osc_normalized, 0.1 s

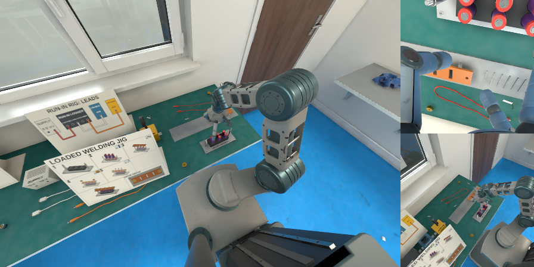R 438 -153 124, 25 -16 -95, 54 84 0, 62, tips 0 -41 158, 123 0 139, 0 40 158, -123 0 139. Base. Head -23 57. Camera 5 136 768, 50 -21 -84, -39 -92 0

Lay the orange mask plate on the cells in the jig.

[0.084, -0.080, -0.005, 0.035, 0.044, -0.191, 0.22, 0.000, 0.000, 0.000, 0.000, 0.000, 0.000, 0.000, 0.000, 0.000, 0.000, 0.000, 0.000, 0.000, 0.000, 0.000, 0.000, 0.000]
